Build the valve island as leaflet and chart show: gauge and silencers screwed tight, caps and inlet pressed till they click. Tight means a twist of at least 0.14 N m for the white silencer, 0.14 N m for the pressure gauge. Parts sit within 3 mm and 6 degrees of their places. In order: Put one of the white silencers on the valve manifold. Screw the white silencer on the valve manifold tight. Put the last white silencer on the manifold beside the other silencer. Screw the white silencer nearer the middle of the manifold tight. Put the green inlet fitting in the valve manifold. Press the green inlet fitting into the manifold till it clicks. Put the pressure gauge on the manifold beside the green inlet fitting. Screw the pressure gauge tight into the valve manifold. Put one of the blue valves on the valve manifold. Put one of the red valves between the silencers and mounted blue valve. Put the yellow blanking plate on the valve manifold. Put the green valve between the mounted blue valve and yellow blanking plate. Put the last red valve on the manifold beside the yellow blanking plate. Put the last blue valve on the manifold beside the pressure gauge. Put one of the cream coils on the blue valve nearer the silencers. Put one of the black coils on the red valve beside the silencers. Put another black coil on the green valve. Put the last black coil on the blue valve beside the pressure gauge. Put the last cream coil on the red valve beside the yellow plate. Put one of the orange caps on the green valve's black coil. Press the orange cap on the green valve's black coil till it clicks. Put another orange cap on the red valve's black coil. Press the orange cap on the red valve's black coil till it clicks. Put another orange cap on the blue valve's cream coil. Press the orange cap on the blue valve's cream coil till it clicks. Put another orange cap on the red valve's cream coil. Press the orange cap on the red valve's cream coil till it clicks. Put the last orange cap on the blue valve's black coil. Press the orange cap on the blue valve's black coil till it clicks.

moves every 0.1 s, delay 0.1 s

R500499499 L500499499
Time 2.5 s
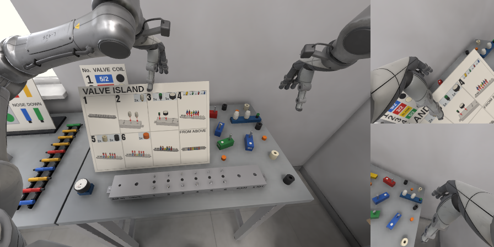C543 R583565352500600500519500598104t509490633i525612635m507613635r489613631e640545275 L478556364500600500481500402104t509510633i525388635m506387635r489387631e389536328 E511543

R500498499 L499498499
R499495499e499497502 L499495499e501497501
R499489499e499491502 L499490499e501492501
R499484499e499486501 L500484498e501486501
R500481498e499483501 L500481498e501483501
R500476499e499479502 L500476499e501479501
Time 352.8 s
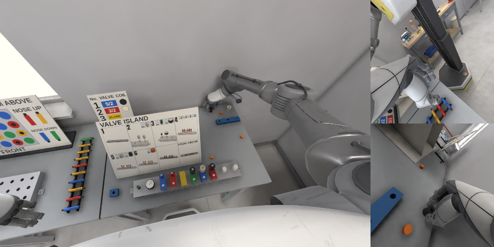C554 R541680408498598517401500485019t516532634i525567636m507568635r489544571e584587333 L375636261500600500402500519045t514480634i526419636m506419635r489456571e348520214 E489554

R501481493501498500500t501515496i499492498m500494498r500500497e517487500
R502475485500495500500t501514496i498491497r500500497e525484497
R502473471500490501500t501516495i498490497m499493497r500500497e533481493
R502475458500486501500t501518495i498489497m499492497r500500497
R502478449500482501500t502520493i498488496m499491496r500501497
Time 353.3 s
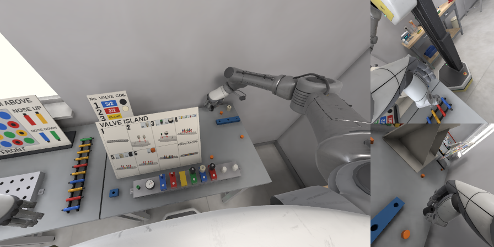C554 R541669400496598518403501475017t516534634i525567635m507568635r489544566e596579331 L375636261500600500402500519045t514480634i526419636m506419635r489456571e348520213 E489554

R502481445499479500500t502520493r500501497
R502484444499476500500t502520493r500501497e523487489
R501486443499474500500t502520494e519486491
R501488443499474501500t502520494r500501498e516488492
R501489443498474500500t501520493m500492497
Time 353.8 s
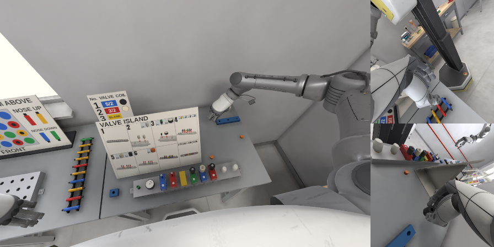C554 R541661373490598516420502440017t516534634i525566636m506567634r489545561e612570324 L375636261500600500402500519045t514480634i526419636m506419635r489456571e348519214 E489554

R498489443498475500500t501520493r500502499
R494489443499476500500t501520493
R488489445499478500500t501520493
R481489447499480500500t501520493e496497504
R473489450499484500500t501520493e491499508
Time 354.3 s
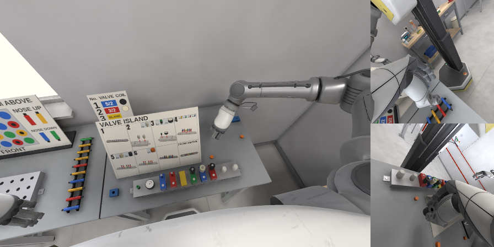C554 R537655344485598510450501413017t516534634i525566636m506567634r489547560e618566320 L375636261500600500402500519045t514480634i526419636m506419635r489456571e348520214 E489554

R467489454499488500500t501520493e486503511
R462490458t501520493e483508512
R458490463t501520493e479509514
R454490467499499501500t501520493
R452491470t501520493
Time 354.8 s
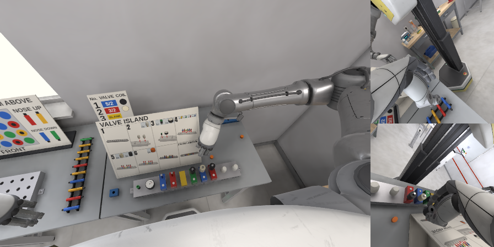C554 R520651325484598508463501407017t516534634i525566636m506567635r489547560e612568325 L375636261500600500402500519045t514480634i526419636m506419635r489456571e348520214 E489554

R450492472t501520493
R450492473t501520493
R450493473t501520493
R451495473t501520493
R454498474t501520493
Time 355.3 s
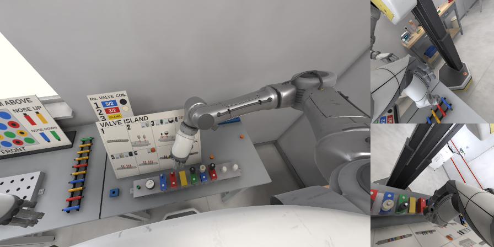C554 R492647310484598507464501407017t516534634i525566636m506567635r489547560e593576334 L375637261500600500402500519045t514480634i526419636m506419635r489456571e348520214 E489554

R459502477t501520493
R469507482t500520493
R479511488t500520493
R490513493t500520493
R498511497t500520493
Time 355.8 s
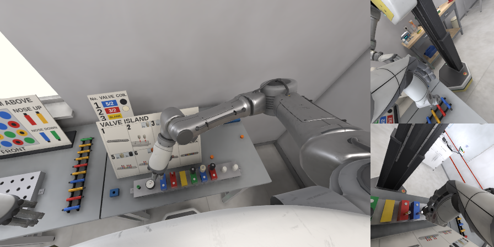C554 R475650301484598507464500407017t516534634i525566636m506567635r489547560e574585337 L376637261500600500402500519045t514480634i526419636m506419635r489456571e348520214 E489554

R502506499t500520493
R502502500t500520493
Rt500520493
Rt500520493
Rt500520493
R501502499498500498500t500520493
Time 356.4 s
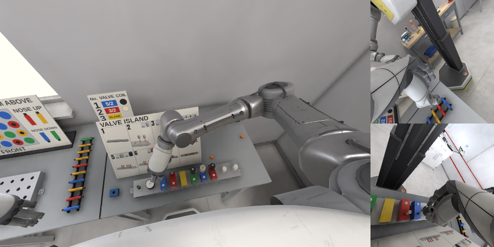C554 R474653301483598507464500407017t516534634i525566636m506567635r489547560e573588336 L375637261500600500402500519045t514480634i526419636m506419635r489456571e348520214 E489554

R500504498496500496500t500520493
R500505499497500496500t500520493e490498503
R500505499t500520493e494498502
R501505499t500520493
R502505499t500520493
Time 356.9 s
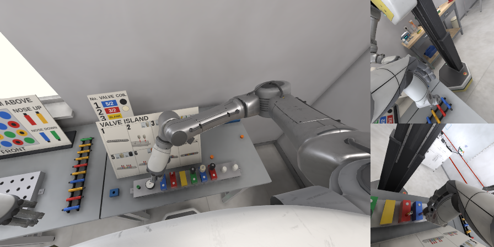C554 R474655300488599503464498407017t516534634i525566636m506567635r489547560e570587336 L376637261500600500402500519045t514480634i526419636m506419635r489456571e348520214 E489554

R502506499t500520493
R501507499t500520493
R501510499t500520493
R501512499t499520493
R501514499t499520493
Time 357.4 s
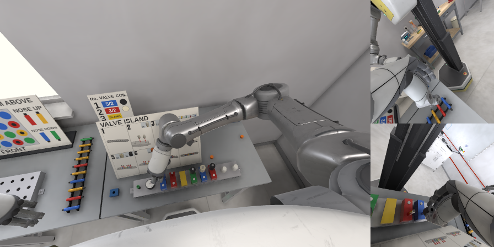C554 R474659300488599503464498407017t516534634i525567636m506567635r489547560e570589336 L375637261500600500402500519045t514480634i526419636m506419635r489456571e348520214 E489554

R501513499t499520493
R502511499t499520493
R501507499t499520493
R501503499t499520493
Rt499520493
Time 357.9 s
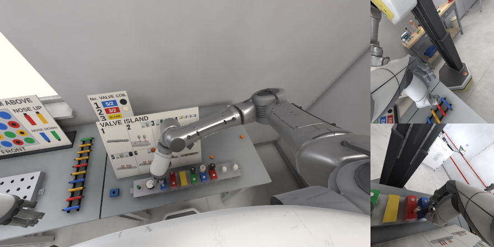C554 R474666300488599503464498407017t516534634i525566636m506567635r489547560e570593334 L376637261500600500402500519045t514480634i526419636m506419635r489456571e348520214 E489554

Rt499520493
Rt499520493
Rt499515495i499491497m500494498
R502500500t500505499i500497499m500498499
Rt500499500i500501500m500501500
R501499500
R501498500t500499500i499501500m500501500
R501494500t500499500
